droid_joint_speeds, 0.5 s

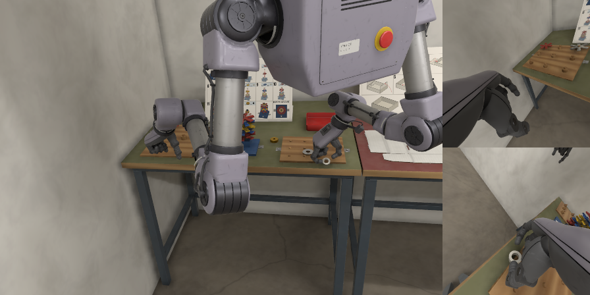R joints -26 3 118 29 -78 -73, 260 -221 800, 4 -16 -99, 33 93 -13, 20, tips 16 22 109, 23 71 110, 5 43 74, -11 40 66, -27 38 60. L joints -19 14 130 4 -73 39, 383 313 948, 8 -23 -97, -91 -42 2, 37, tips 15 -11 124, 24 -82 126, 5 -44 74, -11 -40 66, -27 -38 60. Torso joints 553. Base. Camera -622 537 1494, 82 -33 -47, -42 -90 -10

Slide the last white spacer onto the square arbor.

[0.05, 0.02, -0.11, 0.03, 0.06, -0.03, 0.79, 0.000, 0.000, 0.000, 0.000, -0.002, 0.000, 0.000, 0.000, 0.000, 0.000, 0.000, 0.000, 0.000, 0.000, 0.000, 0.00, 0.00, 0.00, 0.00, 0.00, 0.00, 0.61, 0.000, 0.000, 0.000, 0.000, 0.000, 0.000, 0.000, 0.000, 0.000, 0.000, 0.000, 0.000, 0.000, 0.000, 0.000, 0.000, 0.000, 0.000, 0.000]
